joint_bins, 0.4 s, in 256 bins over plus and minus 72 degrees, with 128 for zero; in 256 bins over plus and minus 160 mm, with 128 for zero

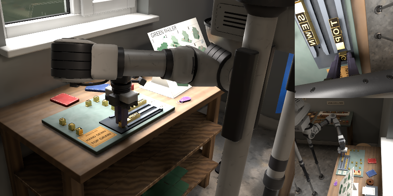R joints -63 98 107 128 95 72 22, 608 7 47, 0 0 -100, -100 -5 0, 17. Torso joints 609. Base. Camera -117 678 618, 60 -67 -44, -73 -68 3

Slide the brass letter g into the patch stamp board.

132 128 127 128 128 129 124 0 128 128 128 128
